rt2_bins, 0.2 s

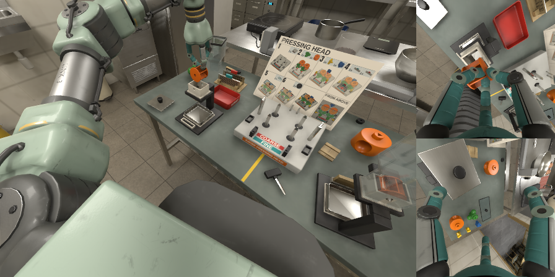R 402 -371 454, 54 -13 -83, 51 -74 44, 142, tips 0 -82 147, 71 41 147, -71 41 147. L 609 319 264, 11 -3 -99, 96 -27 12, 1, tips 0 10 147, 7 -4 147, -7 -4 147. Base. Head 27 52. Camera 92 33 566, 55 28 -79, 45 -89 0

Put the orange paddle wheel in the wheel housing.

0 128 128 128 128 128 128 0 128 128 128 128 128 128 128 128 128 128 129 122 128 129 128 244 128 127 128 128 128 128 128 128 128 128 128 128 128 128
